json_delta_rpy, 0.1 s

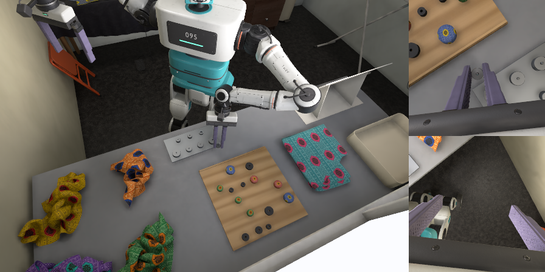R 385 -356 424, 0 0 -100, 0 -100 0, 128. L 357 216 69, 39 12 -91, 31 -95 0, 22. Base. Camera 858 283 954, -50 -14 -85, -34 94 5

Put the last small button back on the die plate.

{"left": {"position": {"x": -10.5, "y": -19.3, "z": 0.3}, "rotation": {"roll": 0.2, "pitch": 0.0, "yaw": -0.2}, "grip": 0.12}}
